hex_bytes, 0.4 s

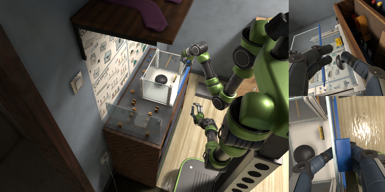R 294 1028 1168, 13 94 32, 91 1 -41, 0, tips 0 -8 145, 12 6 146, -12 6 146. L 357 1257 966, -13 3 99, -42 91 -8, 15, tips 0 16 145, 12 -15 146, -12 -15 146. Base. Camera 2105, 0 76 65, 100 0 0

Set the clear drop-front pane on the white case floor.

60C7CA9EE8B580C7BCFFF8008008008008008008008008008017FC7FA800800800E28800800800800800800800800800800800800
